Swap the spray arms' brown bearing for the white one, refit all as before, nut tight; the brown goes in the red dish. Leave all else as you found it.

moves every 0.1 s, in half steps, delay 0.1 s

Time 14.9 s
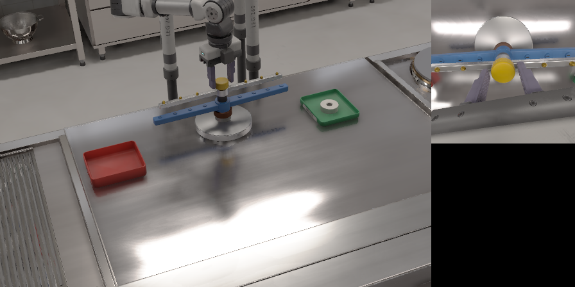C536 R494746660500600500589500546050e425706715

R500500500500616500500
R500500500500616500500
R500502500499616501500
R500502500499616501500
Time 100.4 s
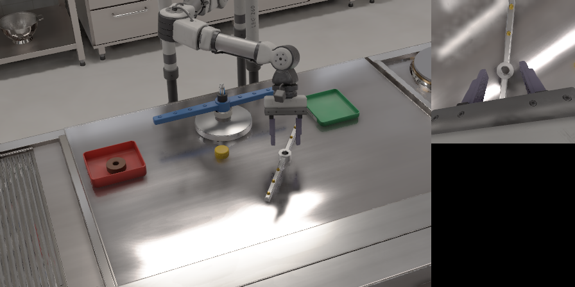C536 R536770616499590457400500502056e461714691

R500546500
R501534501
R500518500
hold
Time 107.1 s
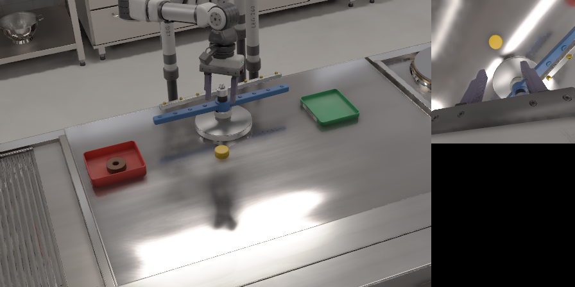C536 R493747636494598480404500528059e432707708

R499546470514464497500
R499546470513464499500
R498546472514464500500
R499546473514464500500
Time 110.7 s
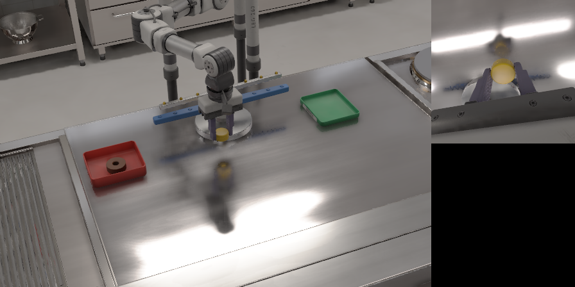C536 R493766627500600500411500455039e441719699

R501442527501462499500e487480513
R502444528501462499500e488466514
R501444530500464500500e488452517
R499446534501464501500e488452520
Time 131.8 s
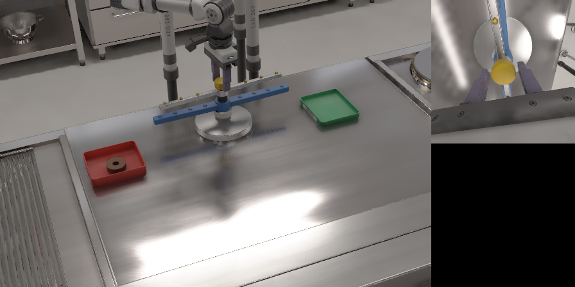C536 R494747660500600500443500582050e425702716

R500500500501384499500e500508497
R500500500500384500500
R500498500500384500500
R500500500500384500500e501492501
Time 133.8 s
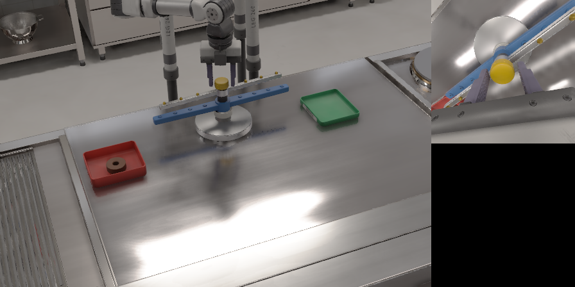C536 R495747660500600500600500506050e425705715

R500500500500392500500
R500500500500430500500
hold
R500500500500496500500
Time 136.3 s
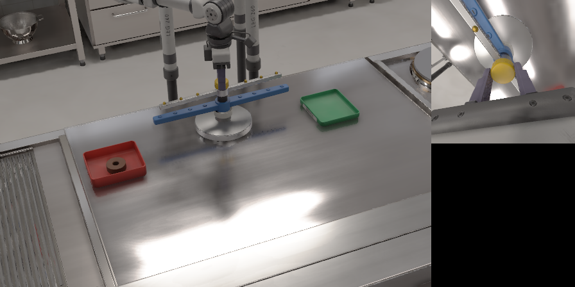C536 R494747660500600500496500400039e426695719

R501502499499616501500e501502499
R501502499499616501500e500504497
R501502499499616501500
R501504499499616501500e499504499
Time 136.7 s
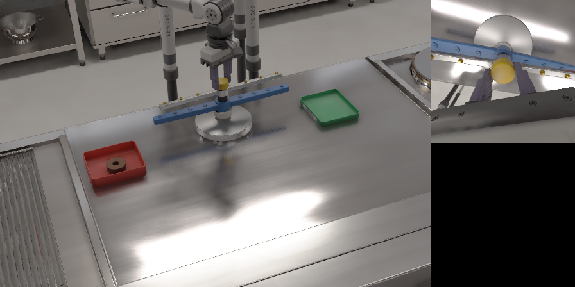C536 R494747660500600501423500436039e426696718

R501504499497616503500e500500500
R501504499497616503500e500504497
R501504499499616501500e501500499
R501504499500616503500e503496500
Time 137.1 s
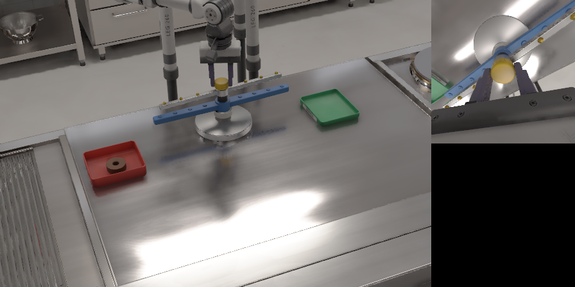C536 R494747660501600500401501514039e426696719

R500504497500616503500e503502497
R499504499500616503500e503496500
R500504500500616503500e501504496
R500504500500616503500e503500497
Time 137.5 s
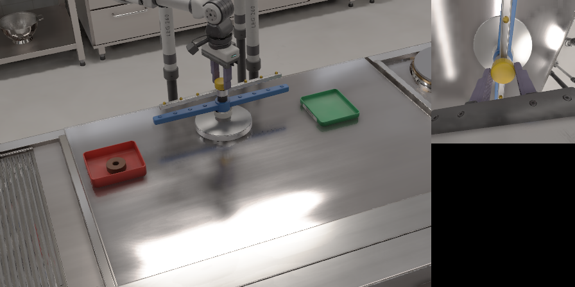C536 R495747660501600500443501583039e426695719

R500504500501616501500
R500504500501610501500
R500504500501570501500
R500504500500528500500
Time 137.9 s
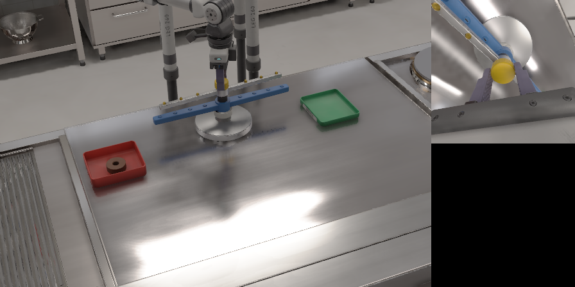C536 R495747660500600500522500598039e427692720

hold
hold
R500504500501498501511
hold
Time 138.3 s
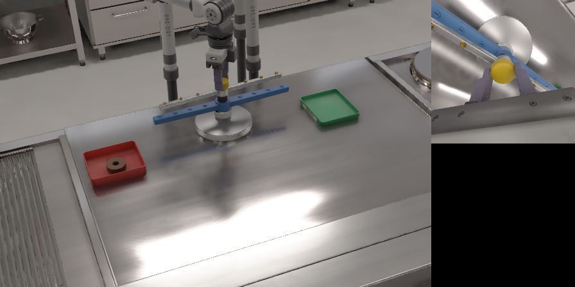C536 R495747660500600500534500594039e427691720

hold
hold
hold
R500500500500500500500
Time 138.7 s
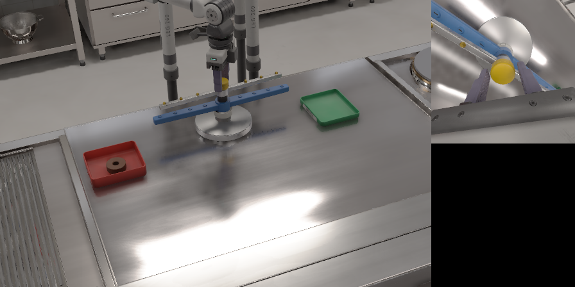C536 R495748660500600500533500594050e428691720

R500498500500492500500
R500500500500454500500
R499500499501412499500
R500500500501388499500e489542486
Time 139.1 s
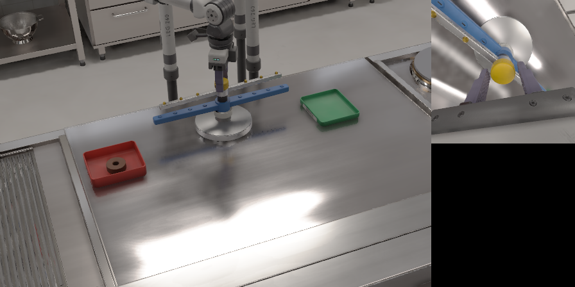C536 R495748660499600500513500599050e427692720

R500500500500384500500
R501500501500384500500
R500500500501384499500
R500500500501384499500
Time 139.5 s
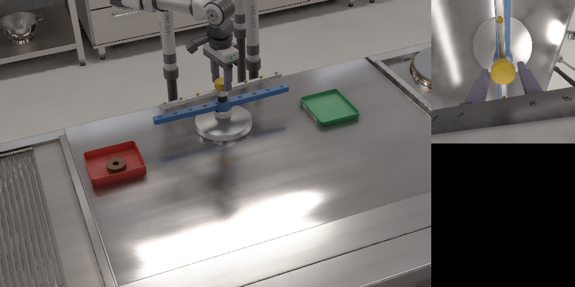C536 R494747660500600500435500576050e426700717

R501500499500384500500
R501500499500384500500e500514494
R500500500500384500500e500502500
R499500501501384499500
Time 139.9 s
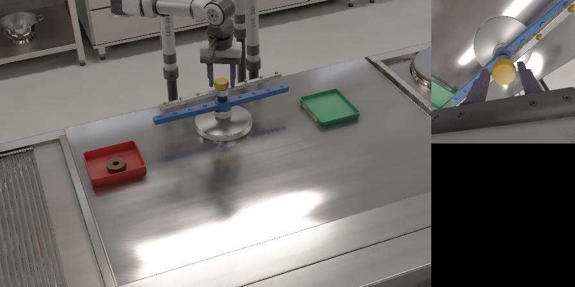C536 R495747660500600500400500503050e425705715

R499500501501384499500e500494503
R500500500501384499500
R500498500500384500500
R500500500500384500500e501494501
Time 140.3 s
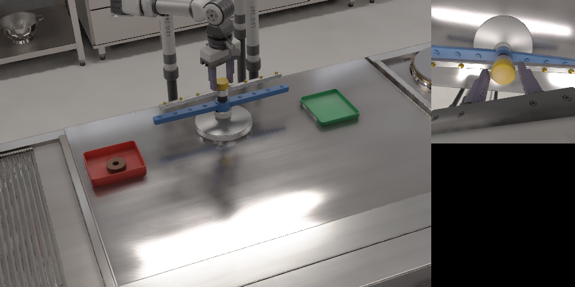C536 R494747660500600500431500428050e425705715

R501500499500384500500
R500500500500384500500
R500500500501384499500e500498500
R499500499503384500500
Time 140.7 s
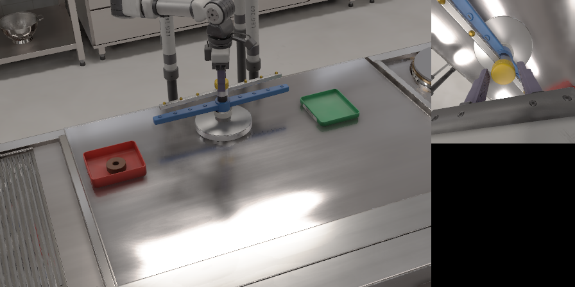C536 R495747660500600500507500400050e425706715

R500498500500384500500e500498500
R501500501501384499500e500492503
R500500500501384499500
R500500500501384499500e500508497
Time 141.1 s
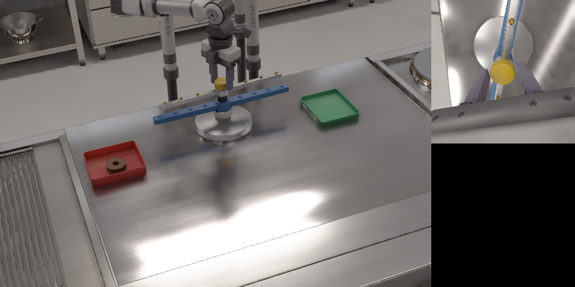C536 R495747660500600500578500438050e425705715

R500500500500384500500e501494501
R500500500500384500500
R500500500500384500500
R500500500501384499500
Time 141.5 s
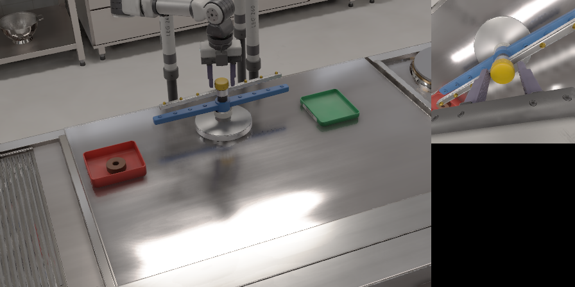C536 R495747660500600500599500517050e425705715

R499500499501392501500
R500500500500432500500
R500500500500474500500
hold
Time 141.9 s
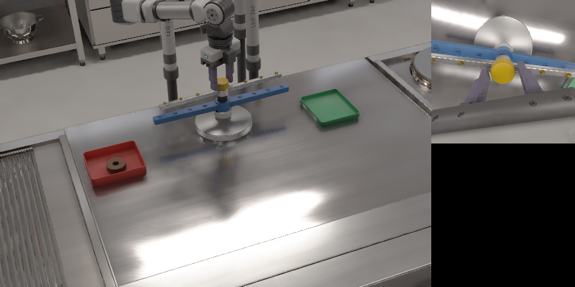C536 R494747660500600500571500570050e425710713

R500500500500500500476
hold
hold
hold
hold
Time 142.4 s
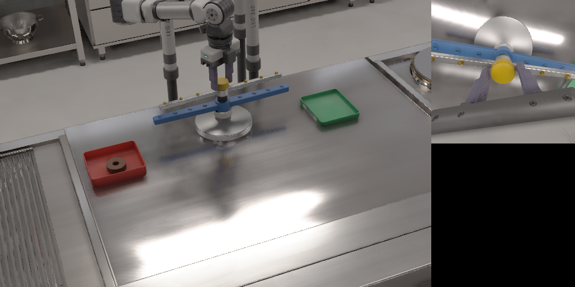C536 R494747660500600500571500571041e425711714

hold
R500500500500506500500
R500500500500544500500
R500502500500586500500e501472507
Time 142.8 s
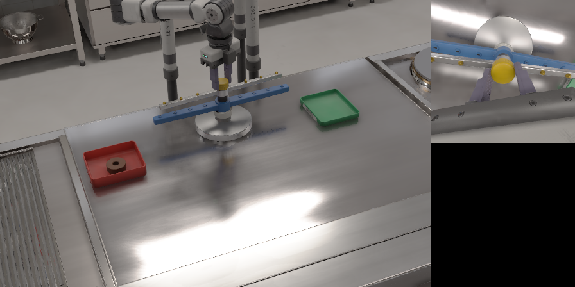C536 R494747660500600500574500567039e425711714

R500502500499608501500
R500502500499612501500
R500502500499614501500
R500502500499614501500
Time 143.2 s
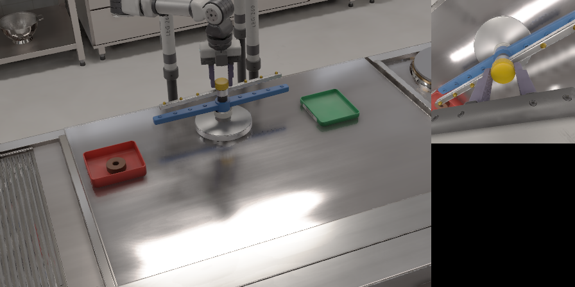C536 R494747660500600500600500498039e425705715

R500502500500612503500
R500502500500612503500
R501502501500612503500
R500502500500612503500
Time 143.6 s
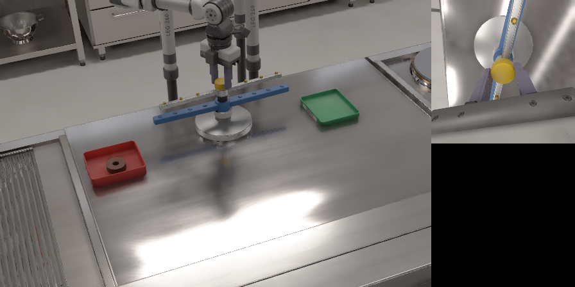C536 R494747660500600500567500426039e425699718

R500502500501612501500e504492501
R500502500500614500500
R503502500500614500500e500506497
R503502500500612500500e501502496
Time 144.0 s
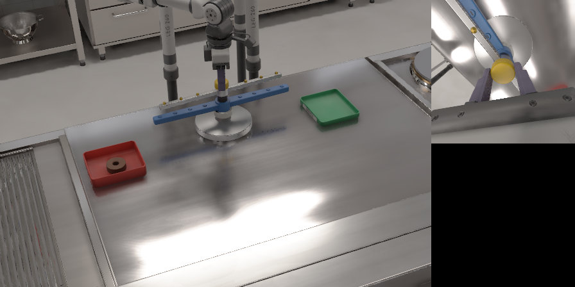C536 R494747660500600500492500400039e426695719

R501504499500612500500e499508496
R501504499499614501500e500504497
R501504499499614501500e501500499
R501504499499612501500e500506497
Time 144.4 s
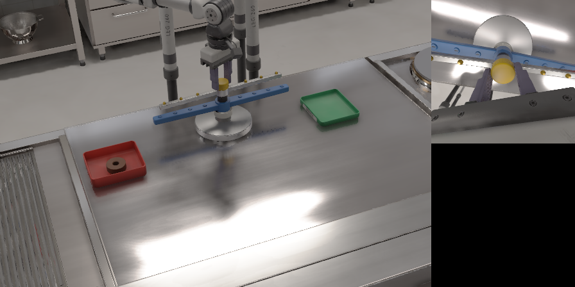C536 R494747660500600500422500437039e426696719

R501504499499612501500
R501504499499612501500e501500499
R501504499499612501500e501502499
R501504499500610503500e503496500
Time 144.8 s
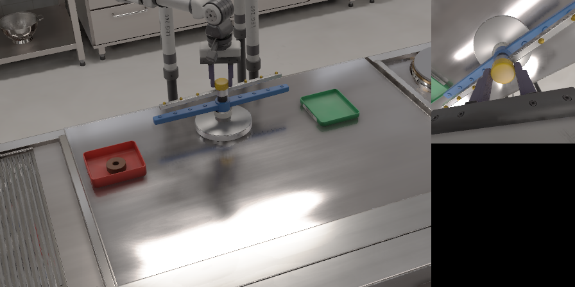C536 R494747660501600500401501512039e426695719

R501504499500592503500e501504496
R500504500500572503500e500508494
R500504500500560503500
R500504500500560503500
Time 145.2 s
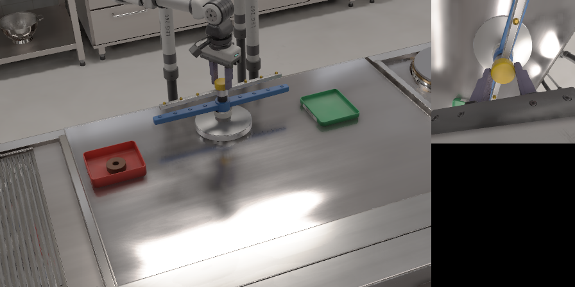C536 R494747660500600500426500567039e426696718

R500504500501560501500e503494500
R500502497500556500500e497516494
R499502499500538500500
R499502499500520500500
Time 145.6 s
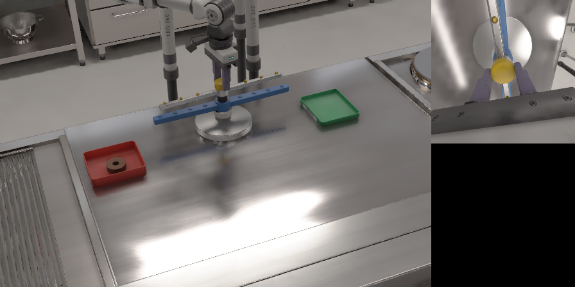C536 R495748660500600500455500589039e426696718

hold
hold
R500502500500526500500
R500502500500550500500e503490503
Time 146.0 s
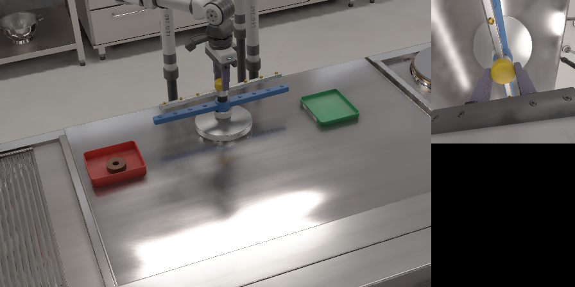C536 R495748660500600500459500591039e426696718

R500502500500562500500
R499502499500558500500
R499502499500538500500
hold
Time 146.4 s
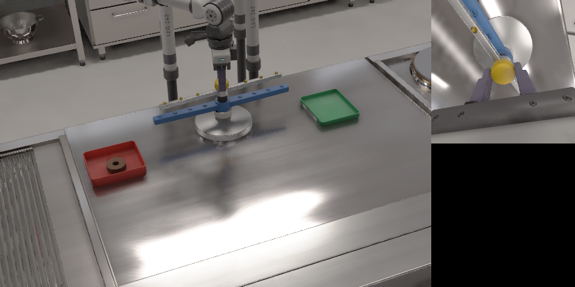C536 R494748660500600500496500600039e427694719

hold
hold
R500502500500506500512
hold
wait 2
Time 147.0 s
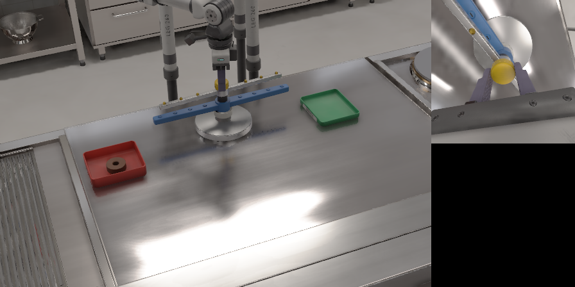C536 R495748660500600500499500600039e427693720

R500500500
hold
R500488500
R500468500
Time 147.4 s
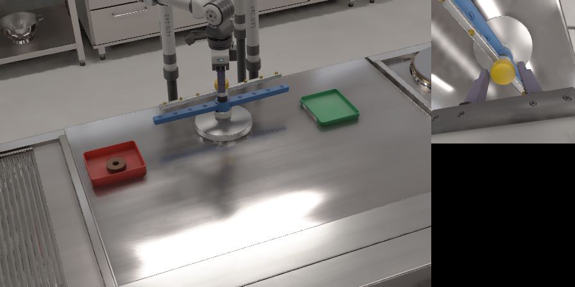C536 R494748660500600500501500600050e427693720

R501450501494494503500e500494503
R500442506486484505500e491506506
R500446517479478507520e483500520
R498454533474476505500e475488538
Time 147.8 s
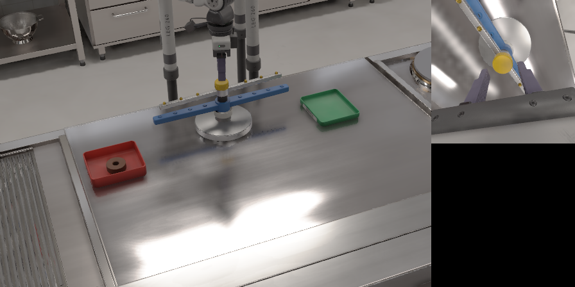C536 R494737661498600493494507600050e426692720

R496462545473474507500e468486550
R496470554473474504500
R498478555475474502500
R498480555476476501500
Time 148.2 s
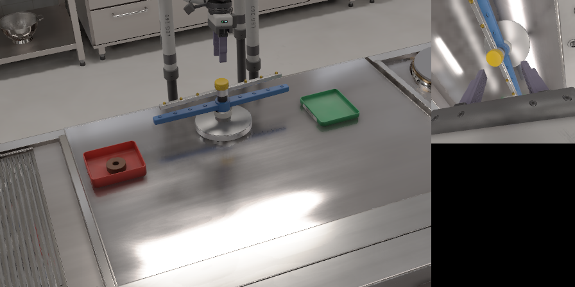C536 R494730670498596473475525593068e420690730

R498484547479480501500
R498488535486486500500
R498494521492490500500
hold
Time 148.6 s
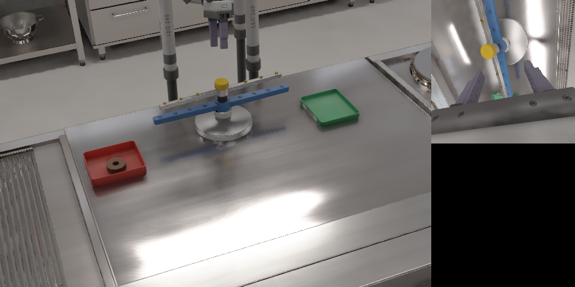C536 R493727679501592460463538585070e413692740

hold
hold
hold
hold
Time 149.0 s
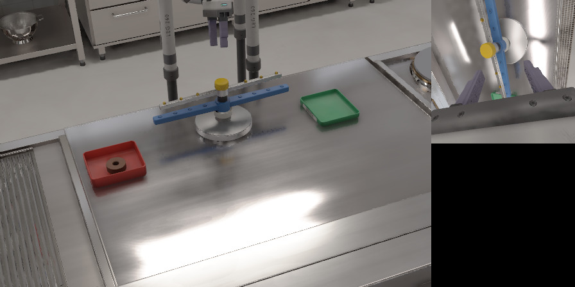C536 R493727680502591459462538584070e412693741

hold
hold
hold
hold
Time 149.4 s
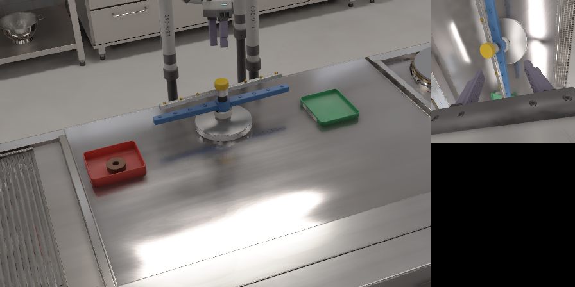C536 R493727680502591459462538584070e412693741

hold
hold
hold
hold
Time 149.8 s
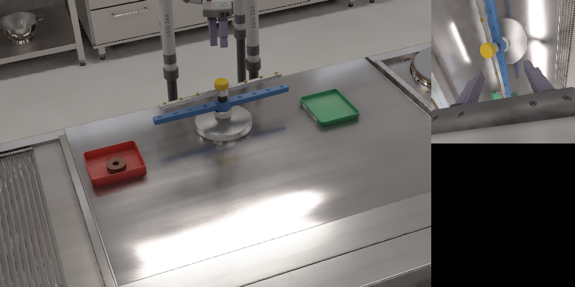C536 R493727680502591459462538584070e412693741

done
